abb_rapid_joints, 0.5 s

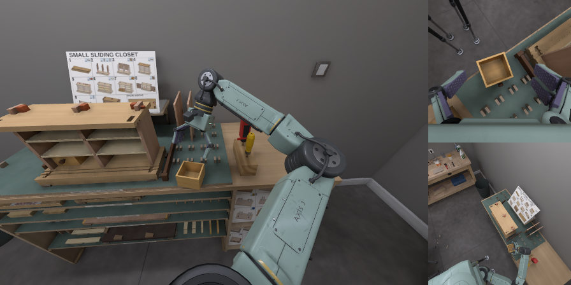R joints 51 101 -70 95 -48 103 -91, 650 61 170, -31 35 -89, 58 81 12, 120. Torso joints 617. Base. Camera 243 -5 511, 80 -4 -60, -6 -100 0
MoveAbsJ [51.1,101.2,-70.3,94.7,-48.2,103.3,-90.6], vmax, fine, tool0;
g_MoveTo 120.0;
Set_torso [617.1];
Set_base [0.0,0.0,0.0];

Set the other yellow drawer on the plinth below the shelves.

MoveAbsJ [38.9,101.6,-86.6,75.6,-42.5,113.7,-112.0], vmax, fine, tool0;
Set_base [0.0,0.2,0.0];
